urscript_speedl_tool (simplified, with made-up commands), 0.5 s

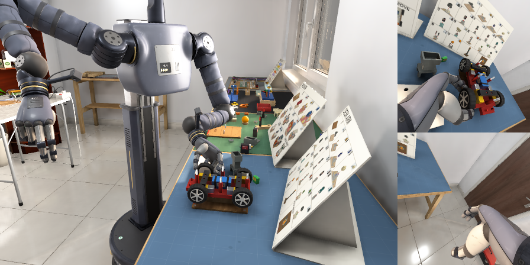R -374 264 626, 0 100 0, 42 0 -91, 76, tips 15 1 125, 24 92 125, 6 92 126, -10 40 66, -21 39 60. L 23 409 799, -26 39 -88, -95 -26 17, 49, tips 16 -14 124, 24 -78 126, 6 -78 125, -10 -43 56, -22 -42 51. Base. Camera 1216, 0 33 94, 100 0 0

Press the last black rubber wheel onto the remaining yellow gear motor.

right: speedl(in_tool([0.000, 0.000, 0.000, 0.00, 0.00, 0.00]), a=5)
right: rq_move(54)
right: set_thumb([0.000, 0.000, 0.000])
right: set_index([0.000, 0.000, 0.000])
right: set_middle([0.000, 0.000, 0.000])
right: set_ring([0.000, 0.000, 0.000])
right: set_little([0.000, 0.000, 0.000])
left: speedl(in_tool([0.010, 0.002, 0.025, 0.02, 0.02, 0.01]), a=5)
left: rq_move(165)
left: set_thumb([-0.001, 0.002, 0.000])
left: set_index([0.000, 0.000, 0.000])
left: set_middle([0.000, 0.000, 0.000])
left: set_ring([0.000, 0.000, 0.000])
left: set_little([0.000, 0.000, 0.000])
set_base([0.000, 0.000, 0.000])
